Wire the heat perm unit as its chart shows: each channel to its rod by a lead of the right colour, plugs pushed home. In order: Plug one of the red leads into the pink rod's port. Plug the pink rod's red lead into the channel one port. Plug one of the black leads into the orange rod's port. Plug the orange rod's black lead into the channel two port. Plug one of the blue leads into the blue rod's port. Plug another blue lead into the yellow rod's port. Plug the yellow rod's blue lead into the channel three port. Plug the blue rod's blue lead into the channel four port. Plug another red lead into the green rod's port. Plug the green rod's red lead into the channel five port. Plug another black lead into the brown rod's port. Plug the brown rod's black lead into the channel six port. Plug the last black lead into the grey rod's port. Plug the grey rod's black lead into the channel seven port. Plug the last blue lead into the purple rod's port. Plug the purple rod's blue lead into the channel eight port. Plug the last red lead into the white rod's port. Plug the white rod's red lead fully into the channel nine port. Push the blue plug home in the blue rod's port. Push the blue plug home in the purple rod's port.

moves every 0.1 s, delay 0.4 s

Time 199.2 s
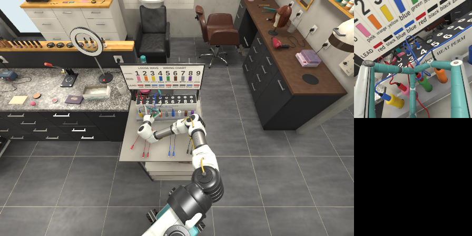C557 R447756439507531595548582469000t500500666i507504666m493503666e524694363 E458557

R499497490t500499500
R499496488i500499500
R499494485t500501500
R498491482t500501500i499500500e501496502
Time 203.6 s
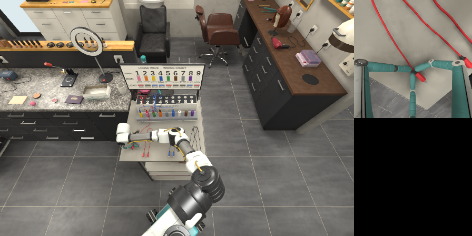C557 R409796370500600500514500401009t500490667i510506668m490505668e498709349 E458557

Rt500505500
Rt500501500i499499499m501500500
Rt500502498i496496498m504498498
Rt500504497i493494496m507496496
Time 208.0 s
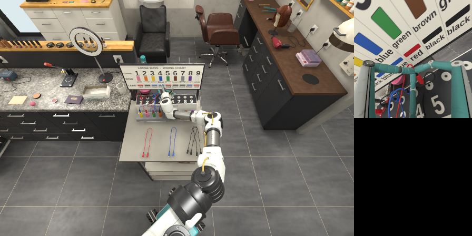C558 R473745479491541591538586465000t500500666i507506667m493504666e550688361 E458557

Rt500509494
hold
hold
hold
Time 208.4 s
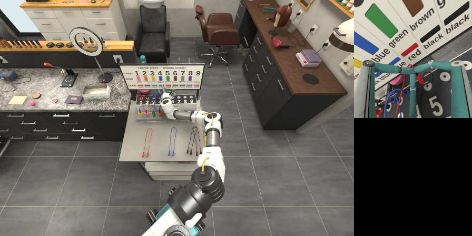C558 R474746479491541591538586465000t500500666i507506667m493504666e549688361 E458557

hold
R501498494
R502498490
R504498487
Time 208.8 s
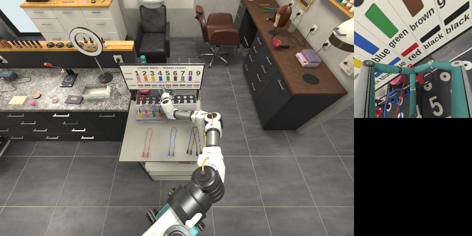C558 R474746479491541591538586465000t500500666i507506667m493504666e549688361 E458557

R504499487
R503503490
R501507494
R500508499
R499507502
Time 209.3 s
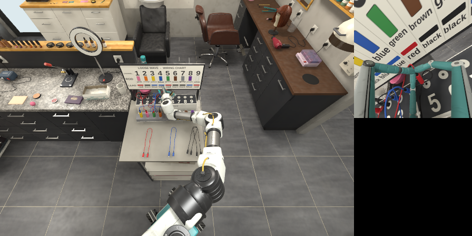C558 R474746477491541591538586465000t500500666i507506667m493504666e551688361 E458557

R499504506
R499502507
R500499506
hold
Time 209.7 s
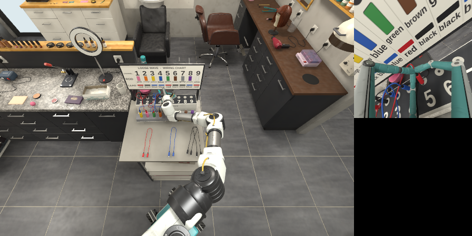C558 R475748475491541591538586465000t500500666i507506667m493504666e552689360 E458557

hold
R500498498
hold
R500498499
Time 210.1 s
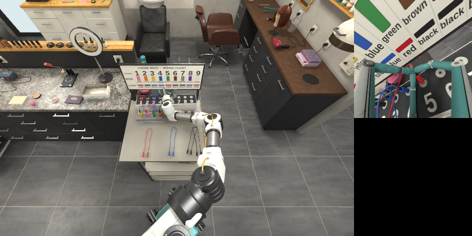C558 R475750478491541591538586465000t500500666i507506667m493504666e550690360 E458557

R500498503
R499498507
R499496509
R499494507
R500492501
R500492494
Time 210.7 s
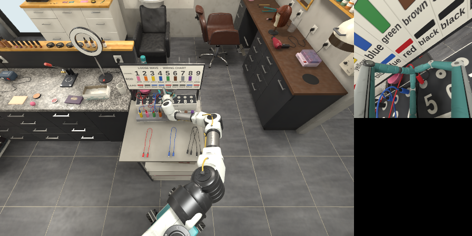C558 R475750479491541591538586465000t500500666i507506667m493504666e550690360 E458557

R501493489
R501495487
R501497489
R500498493
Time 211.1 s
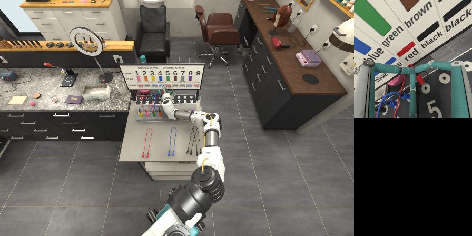C558 R474749481491541591538586465000t500500666i507506667m493504666e548690361 E458557

hold
hold
R500502500
R500505501
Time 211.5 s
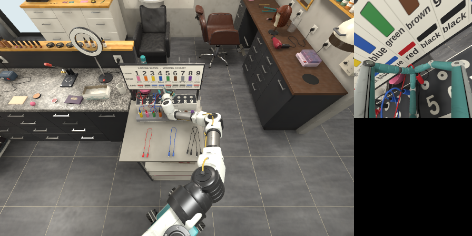C558 R475748478491541591538586465000t500500666i507506667m493504666e550689361 E458557

R500506501
R499505501
R499504500
R498504499
R497502497500500501500
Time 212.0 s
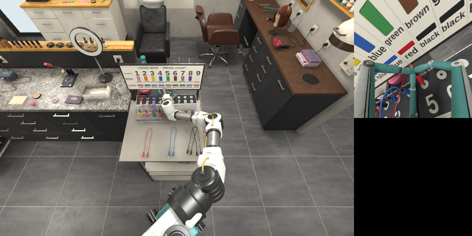C558 R475749478491541591538586465000t500500666i507506667m493504666e550689361 E458557

R497501495500501502500
R497500494500501503500t500511493i487491492m512493493
R497500493500502503500t500512492i485490490m513493491
R497499492500501503500t500513491i484490489m515492490
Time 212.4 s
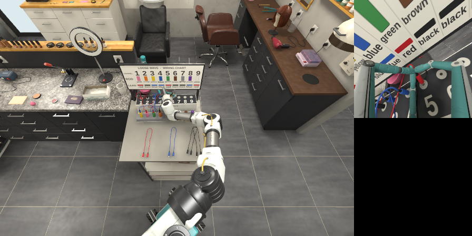C558 R474751479491541591538586465000t500500666i507506667m493504666e549691360 E458557

R496500492500502504500
R497500492
R497502493500502503500
R498505494500501502500e499501500
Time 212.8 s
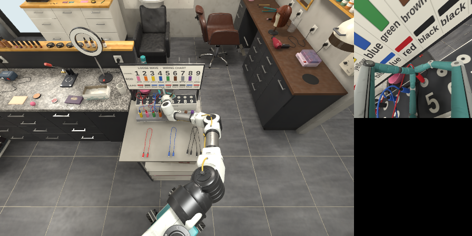C558 R474751478491540591535587465000t500500666i507505667m494503666e549691361 E458557

R499509496
R500513497
R501516498
R501517498
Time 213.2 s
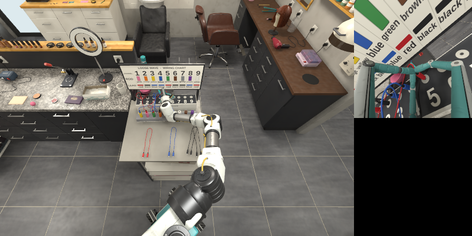C558 R473751476491540591531588464000t500500666i508505667m494503666e549692360 E458557

R501517498
R501513497
hold
R500510498
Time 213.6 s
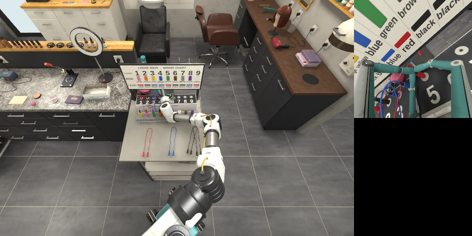C557 R472752477491540591530589464000t500499666i508503666m494502666e548692362 E458557

R500507499
R499504499
R499501499
hold
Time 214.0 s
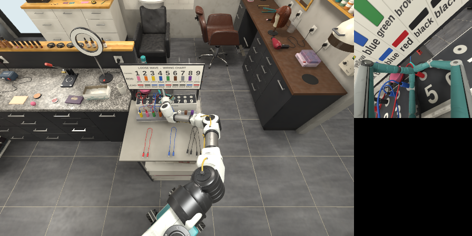C557 R473753478491540591529588464000t500498666i508503666m494501666e548692362 E458557

hold
hold
hold
R500501498t500512493i486493491m512495492
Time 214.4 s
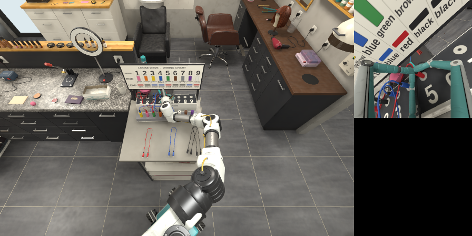C557 R473753477491541591530588463000t500499666i508503666m494501666e548692362 E458557

R500500498t500500498i495498496m504500497
Rt500487501i505504500m494505501
R500499497t500483502i508506501m491507502
R501498495t500483503i507507502m490507503
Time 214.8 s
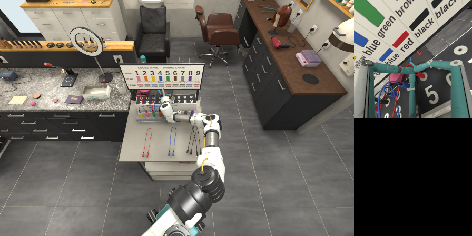C557 R472753476491541591530588463000t500499666i508503666m494502666e548692361 E458557

R501496492t500492501
R502496489t500499500i501501500
R501495487
R501492485
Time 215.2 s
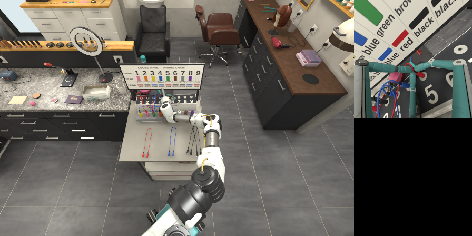C558 R472753476491541591530588463013t500487667i512507666m489506666e549692360 E458557

R501488482t500501500
R503483478499500500500
R504479472498500500500
R506475462495501500500
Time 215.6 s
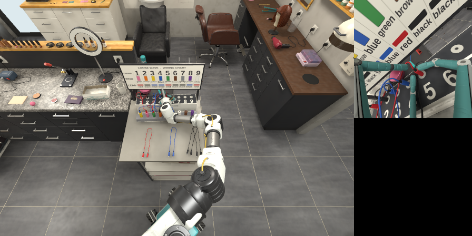C558 R473752473491540591530588464025t500481667i516510667m484509668e551691360 E458557

R509473453493501499500
R511471446491502498500
R512472443489502498500m501500500
R513476442489502498500
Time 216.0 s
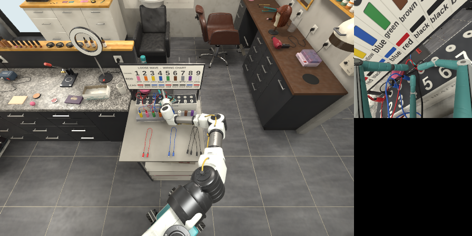C558 R474748466491541591530588463025t500482667i516510667m484509668e556688359 E458557

R515482441488502498500
R518492440489502498500
R521501440489502498500m499500500
R523512442489502498500
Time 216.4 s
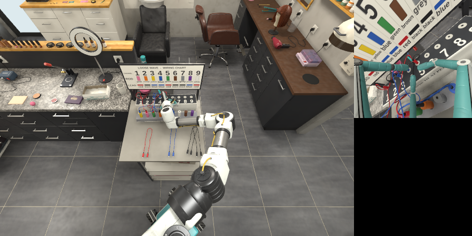C558 R477740449493550586530584454025t500482667i516510667m484509668e565681358 E458557

R524519444490502498500
R524524446490502498500
R525526447491502498500
R525527448490502498500
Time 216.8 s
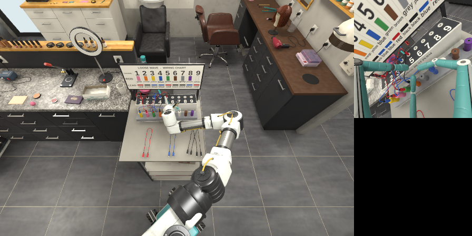C558 R483737429495561579531577443024t500482667i516510667m485509668e574676355 E458557

R526528449490502498500
R528530452489502498500
R530533454489502497500
R532536458488503497500
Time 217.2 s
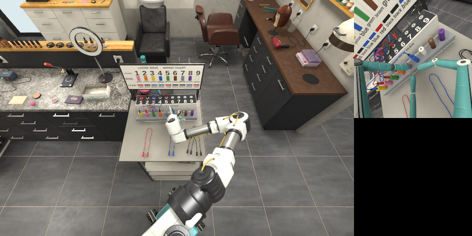C558 R492745410498569572531569435025t500482667i516510667m484509668e581673351 E458557

R533538461487503497500
R534539464486503497500
R533540465486503497500
R531537468488502497500
